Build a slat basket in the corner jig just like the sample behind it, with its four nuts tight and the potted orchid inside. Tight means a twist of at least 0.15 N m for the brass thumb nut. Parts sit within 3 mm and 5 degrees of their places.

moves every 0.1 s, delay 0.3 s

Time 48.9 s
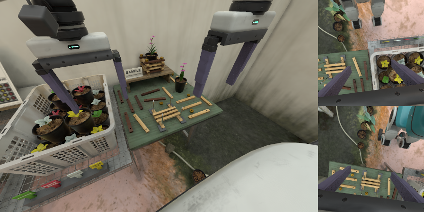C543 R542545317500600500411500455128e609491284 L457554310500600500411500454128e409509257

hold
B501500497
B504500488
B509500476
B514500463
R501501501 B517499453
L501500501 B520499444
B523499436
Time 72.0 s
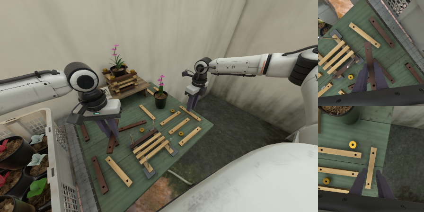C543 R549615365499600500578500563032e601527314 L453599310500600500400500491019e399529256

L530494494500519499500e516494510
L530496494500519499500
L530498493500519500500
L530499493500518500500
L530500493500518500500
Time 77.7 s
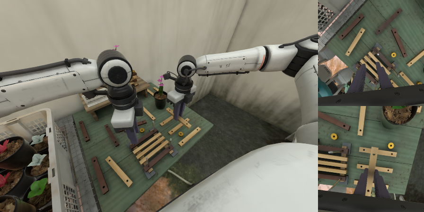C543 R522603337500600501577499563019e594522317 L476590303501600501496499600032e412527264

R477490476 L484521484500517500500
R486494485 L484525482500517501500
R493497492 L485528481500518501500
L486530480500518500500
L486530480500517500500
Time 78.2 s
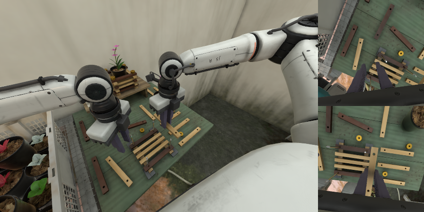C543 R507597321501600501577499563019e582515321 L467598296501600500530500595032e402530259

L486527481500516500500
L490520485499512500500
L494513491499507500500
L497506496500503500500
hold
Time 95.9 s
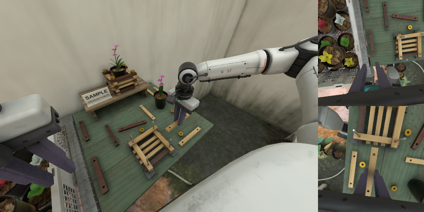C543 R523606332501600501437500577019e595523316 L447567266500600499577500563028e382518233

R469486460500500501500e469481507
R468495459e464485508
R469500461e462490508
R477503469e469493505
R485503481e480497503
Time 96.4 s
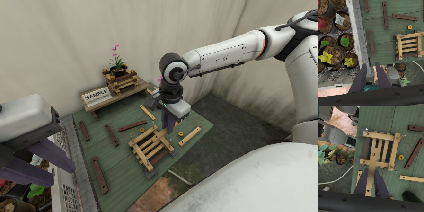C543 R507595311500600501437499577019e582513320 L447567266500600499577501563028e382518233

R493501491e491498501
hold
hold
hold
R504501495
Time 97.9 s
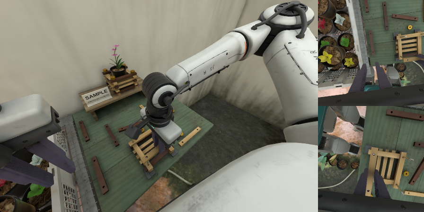C543 R500600296501600500437500577019e567510323 L447567266500600499577500563028e382518233

R500511500
R500521500
R500528500
R500527500e491511504
R500521500
R500514500
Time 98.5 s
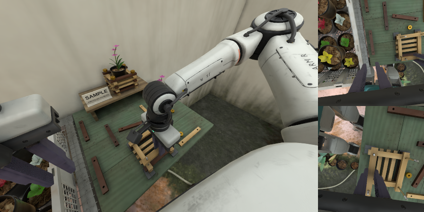C543 R501606296501600500437500577019e565513324 L447567266500600499577500563028e382518233

R500509500500500500515
R500505500500500500509
hold
hold
R500500500
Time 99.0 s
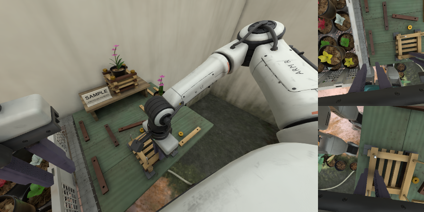C543 R501615296501600500437500577019e562517326 L447566266500600499577500563028e382518233

hold
hold
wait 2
R500492500
R499483502500501500504
R493478509500506500500
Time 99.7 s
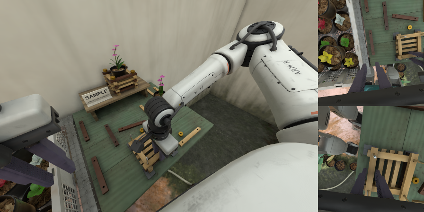C543 R500616296501600500437500577028e562518326 L447567266500600499577500563028e382518233

R487478516500512500500
R482483522500516500500
R481490524500518500500
R480493525500518500500e489497500
R480493525500518500500e486495499
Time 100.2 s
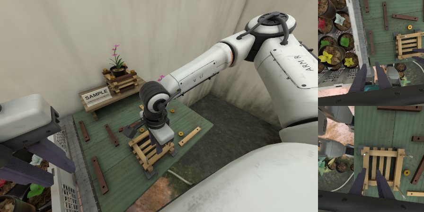C543 R497606301500600500447500585032e563514325 L447567266500600499577500563028e382518233

R479494525500518500500
R479495524500518501500
R478497521501519501500
R477498519501519500500
R475500516500518500500
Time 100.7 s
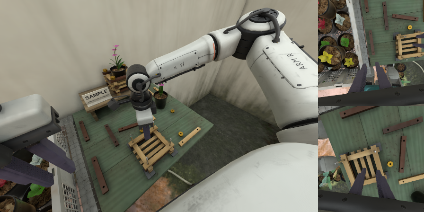C543 R485602315501600499479501598032e557512325 L447567266500600499577500563028e382518233

R474502514500518501500
R474504512501518501500
R473505510501518500500
R471507507501518500500
R470510505501518500500
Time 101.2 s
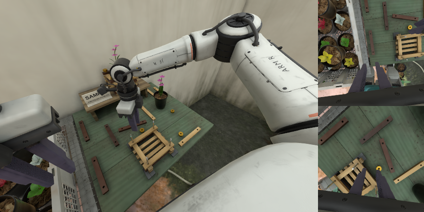C543 R472602324500600499515501599032e546514324 L447567266500600499577501563028e382518233

R469512502501518501500
R468513500500519501500
R468513500500519501500
R468513500501518501500
R468513500501517500500
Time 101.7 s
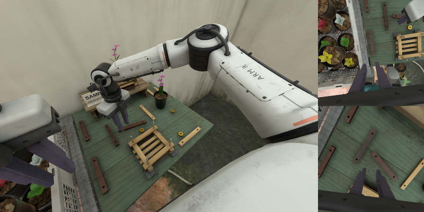C543 R456607327501600499548500588032e529519321 L447567266500600499577501563028e382518233

R470512499501516500500
R477509499501513501500
R486506500501508501500
R493502501
R498501500500501501500
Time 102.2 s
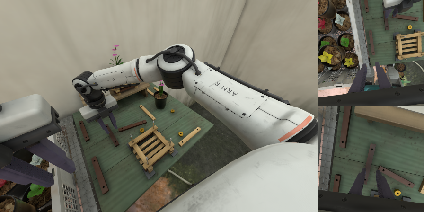C543 R439614327501600499574500568032e511527314 L447567266500600499577501563028e383518233

hold
hold
R499504501
R499511502
R500518501
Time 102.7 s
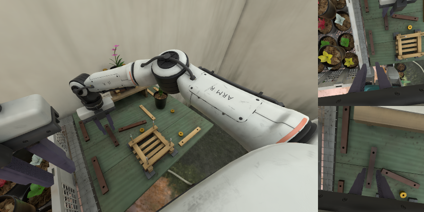C543 R437615327500600500577501563032e508530312 L447567266500600499577500563028e382518233

R500520501501500500500
R499517501
R499511501500500500468
R500506500
R500502500
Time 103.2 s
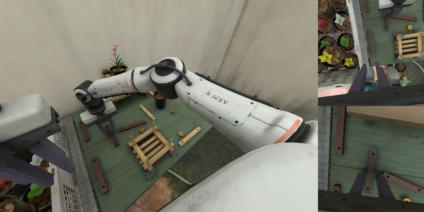C543 R436623327500600500577500563032e507534311 L447567266500600499577500563028e382518233

R500500499
hold
hold
hold
hold
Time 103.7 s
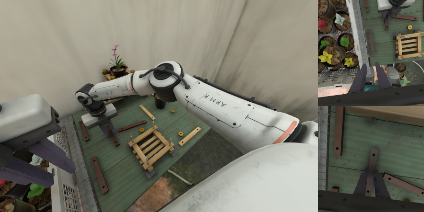C543 R436625327500600500577500563019e506536311 L447567266500600499577500563028e382518233

hold
R500492500
R500482500
R500468500e504479501
R502458499e505472501
R509453498
R518455496
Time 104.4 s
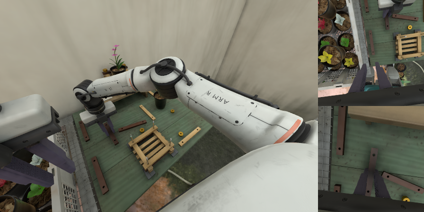C543 R436620327500600500577500563019e507533311 L447567266500600499577500563028e382518233

R531465494
R543478492
R550490491
R552497490
R552500490
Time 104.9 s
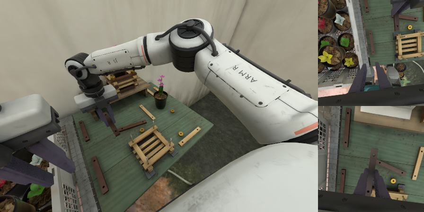C543 R446598325499600501577500563019e517516315 L447567266500600499577500563028e382518233

R552500490
R552500490e545488502
R552501491e545489499
R551501491e545495498
R548501491e544500497
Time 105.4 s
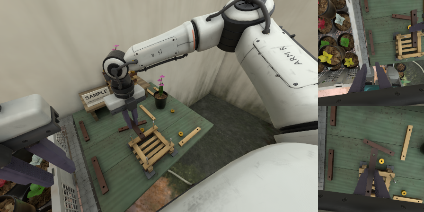C543 R474595320499600501577501563019e544507321 L447567266500600499577500563028e382518233

R536500493
R523500495 L500500500
R511501498
R503501500500500499500
hold
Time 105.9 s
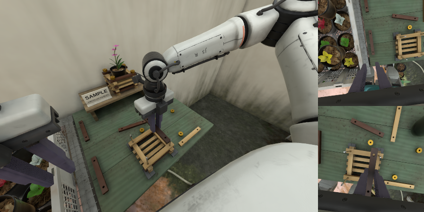C543 R497595315499600500577501563019e568504320 L447566266500600499577500563028e382518233

hold
R505501505
R510502509
R508505508
R504508504
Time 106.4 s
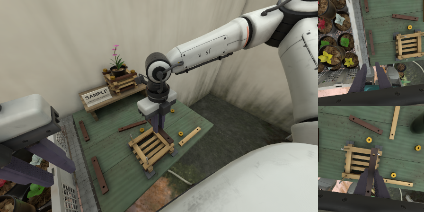C543 R500595315500600500577500563019e570504320 L447566266500600499577500563028e382518233

R501509501
R500508500
hold
R500501500
hold
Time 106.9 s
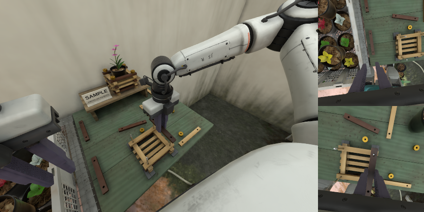C543 R503599318500600500577500563019e574506320 L447566266500600499577500563028e382518233

hold
R500507500
R500516500
R500524500
R500527500
R500522500
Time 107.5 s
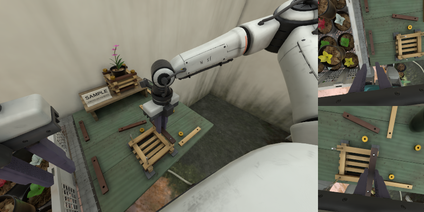C543 R503602318500600500577500563019e573507321 L447566266500600499577500563028e382518233

R500514500500500500515
R500507500500501500509
hold
hold
hold
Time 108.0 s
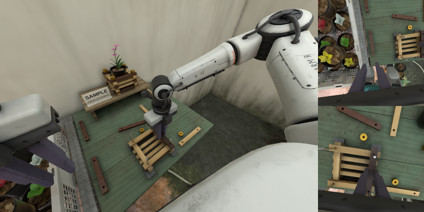C543 R503613318500600500577500563019e570513323 L447566266500600499577500563028e382518233

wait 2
R500492500e502494498 L499504505500500500540
R502484503500500500540e506491496 L499509512500500500540
R511482514502499502540 L498517521500500500540
R521485526504500503540e538508492 L498524530501500500540e504511511
R529493536505500504540e546516490 L498528535501500500540
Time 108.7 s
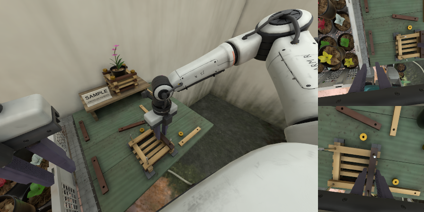C543 R502612318500600500578500563028e570512323 L447567267500600499577500563028e382518233

R533501541505500504530e546522488 L497531534501501500536
R534504543506500504500e545525485 L497538525
R534504543507500505500e540523482 L499544515501500500500
R532504544507500505500e533517482 L500546507
R529504546507500505500e523511485 L500546502
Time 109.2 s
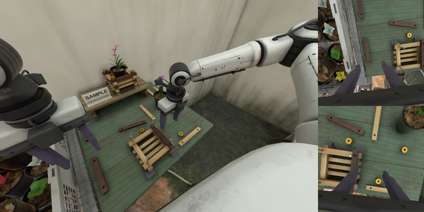C543 R514606333494600507577500563077e590517318 L445581282500600499578500563068e385525240

R524505549507500505500e516509489 L500546500
R517504552507500505500 L500542500
R509504554508500505500 L500531500
R501504555508500506500 L500519500
R492504555508500506500 L500509500
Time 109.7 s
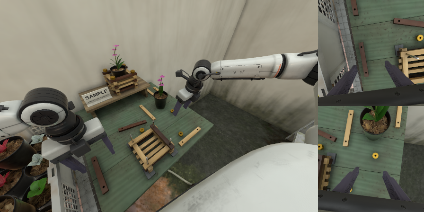C543 R531608358484597519577501564077e606526309 L445605286500600500578500563089e385537242

R484504554508500506500
R478503552507501505500e469501520
R473502550507501505500
R470503549507500505500
R469504548507500506500
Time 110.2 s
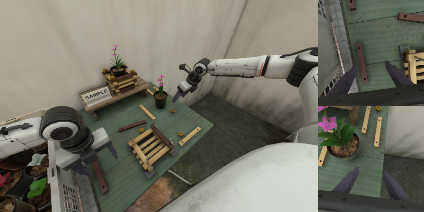C543 R531611387474591531577500564077e599529315 L445615286500600500578500563089e385542241

R469503547507500506500
R471502544506500505500
R476502534505500504500
R484502521
R491500510502501501500
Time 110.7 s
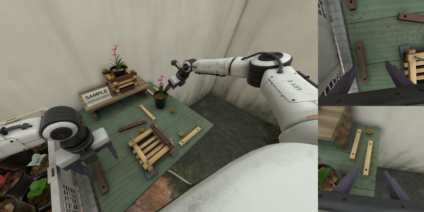C543 R516613414466584541577500564077e578535325 L445615286500600500578500563089e385542241

hold
hold
R499500500
L499501500
L499505501
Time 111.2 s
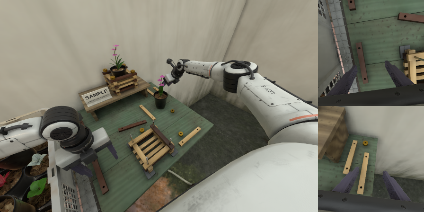C543 R510613425463581545577500563077e565542328 L445615286500600500578500563089e385542241

L499510501
L499517501
L499521501
L499518501500499500500
L499512501500499500460
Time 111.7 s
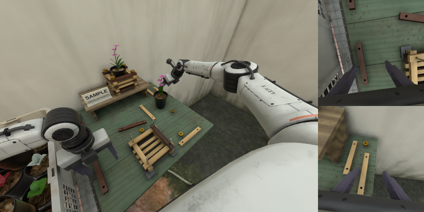C543 R509613425463581545577500563077e565542328 L445617287500600500578500563089e385544241

L500506500500500500460
L501502499500500500460
hold
L500499500500500500460
L500499500500500500460
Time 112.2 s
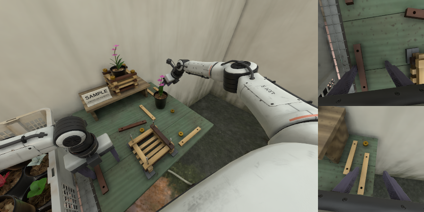C543 R509613425463581545577500563077e565542328 L444625287500600500577500564089e386548241

L500500500500500500461
hold
hold
L500493500
L500483500
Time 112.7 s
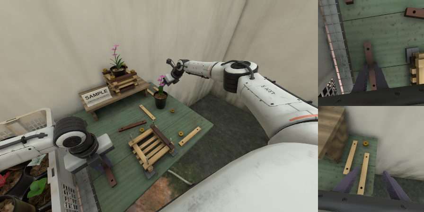C543 R509613425463581545577500563077e565542328 L444625287500600500577500564019e386548241

L502469501
L506459502e500478504
L516459506e510477515
L528463511e518481524
Re500499500 L537471515e526485530
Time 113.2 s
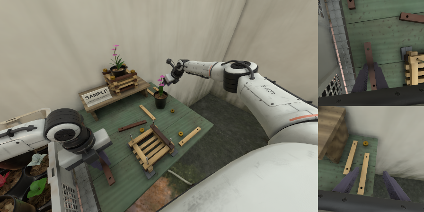C543 R509613425463581545577500563077e565542328 L445615287500600500577500564019e385544241

L543479516e532488532
L545481517
L545482517
L543485516501501499500
L540489515
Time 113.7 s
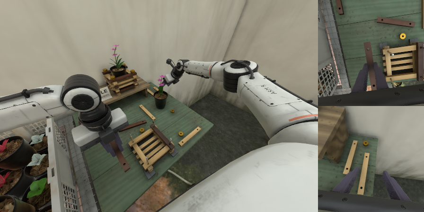C543 R509613425463581545577500563077e565541328 L463598294500600499577501564019e397534254

L526500510
L512509504
L503509501
hold
hold
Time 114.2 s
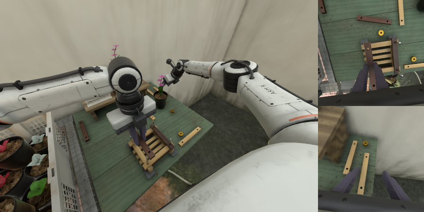C543 R509613425463581545577500563077e565541328 L482594301500600500578500563019e415531266

hold
L493501497
L488502494499500500500
L490505494
L495507497
L498509499e500500500
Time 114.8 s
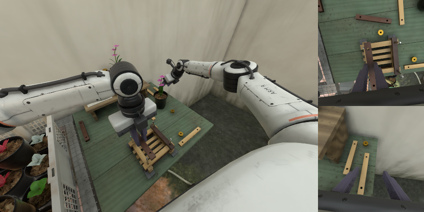C543 R509613425463581545577500563077e565541328 L482596301500600500578499563019e415533266

L500508500500499501500
hold
L500501500500500500500
hold
hold
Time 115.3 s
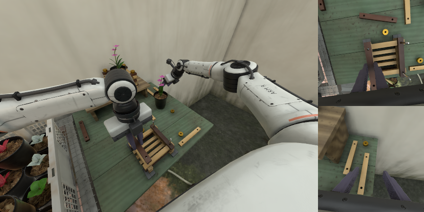C543 R509613425463581545577500563077e565541328 L479600299500600499577500563019e412534265

R500505500 L500507500
R501511500500499500500 L500516500
R501517500 L500524500
R501521500 L500527500
R499518500 L500522500
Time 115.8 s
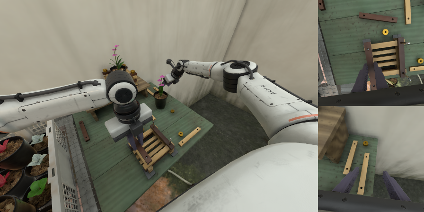C543 R509614425463581545577500563077e565542328 L479601299500600499577500563019e412535265

R499512501500500501460 L500514500500500500515
R500506500500500501460 L500506500500500500509
R501502500500500500460 L500502500
hold
R500500500500500500460
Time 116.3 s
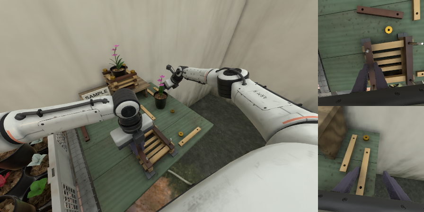C543 R509623425462581545577500564077e562548328 L479613299500600499577501563019e412541265

R500500500500500500460
R500500499500500500463
hold
hold
hold
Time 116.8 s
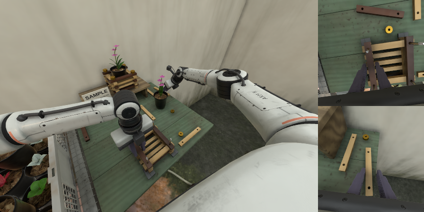C543 R510624425462581545577500564037e562548328 L479613299500600499577501563028e412541265

R500492501 L500492500
R500481500 L497483500
R500466499 L484477499
R500456496500499500500 L468477498
R500450492500496500500 L455482498
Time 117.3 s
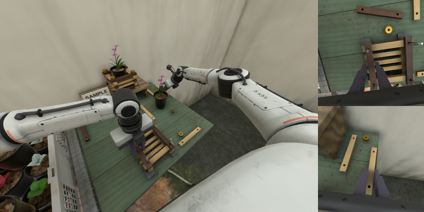C543 R509621425462581545577500564019e563547327 L479611299500600499577501563028e412541265

R500449487500494500500 L449488498500500500500
R500449482500492500500 L447491498
R500451477499489500500 L447492497500500500500
R500454472499486500500 L448492497e472493469
R500457468499484500500 L451492498e476491470
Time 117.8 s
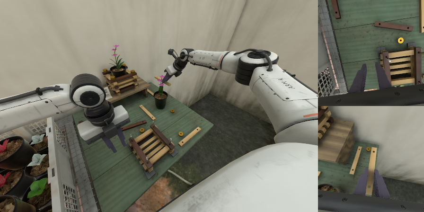C543 R510596421459580543573500569019e572534327 L458601298500600500577500563028e399536256

R500461463500483500500e523486489 L463494499
R499466459500482500500 L476496499500500501500
R498472455499481500500 L488498500
R497480453499480500500
R496488451499480500500
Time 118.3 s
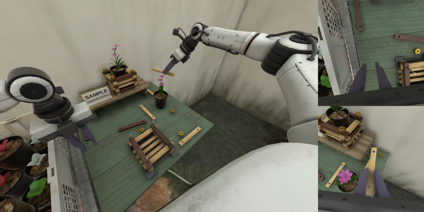C543 R510572404450580531552499586019e585524321 L433597297501600500577499563028e385533241

R495494448499481500500
R494500446499481500500
R493506445499481500500
R493509445499481500500e514504491
R493510444499481500500e512503492
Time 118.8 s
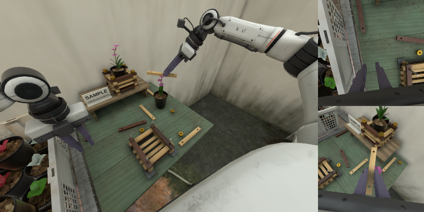C543 R508564377442581512519499598019e596523316 L431597297500600500577500563028e384533239

R494510443499480500500e509504494
R494511443499480500500
R494511444499481500500
R494510444499481500500
R495509445499481500500
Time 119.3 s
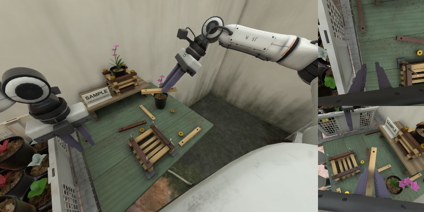C543 R504569347442581491483499599019e604525311 L431597297500600500577500563028e384533239

R495511445499482500500
R495517448499483500500
R496524453499484500500e497502503
R497534465499487500500e496503504
R498540477499492500500
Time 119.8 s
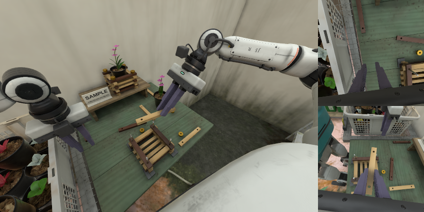C543 R501575316449581472451499587019e606528309 L431597297500600500577500563028e384533239

R500534488500496500500
R500523496
R500511500500500500500
hold
hold
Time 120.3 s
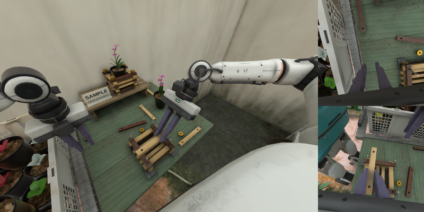C543 R500592302454581463437500577019e604531311 L431597297500600500577500563028e384533239

hold
R504500497
R508500493
R509501492500499500500
R508503494
R504506496
